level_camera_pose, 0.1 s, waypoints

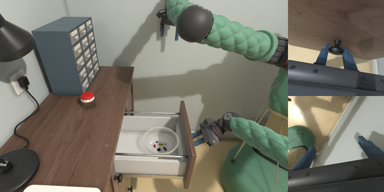R 158 313 1123, 0 100 0, -67 0 74, 110. L 221 656 570, -76 65 4, 5 0 100, 34. Camera 1313, 0 56 83, 100 0 0
R539578531500600500433500574110 L555664393424565504505500600034

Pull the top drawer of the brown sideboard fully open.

R539581529500600500433500574070 L556664393425566504505500600048
